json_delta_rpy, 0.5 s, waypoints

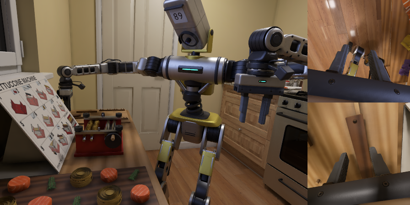R 301 -608 56, -1 2 -100, 74 67 0, 42. L 401 270 198, 0 0 -100, 31 -95 0, 40. Base. Camera 969 240 341, -88 -43 -22, -45 89 5

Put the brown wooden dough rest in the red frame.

{"right": {"position": {"x": 0.3, "y": 7.5, "z": -18.5}, "rotation": {"roll": 2.2, "pitch": 2.2, "yaw": -1.4}}, "left": {"position": {"x": 0.2, "y": 0.1, "z": -0.2}}}
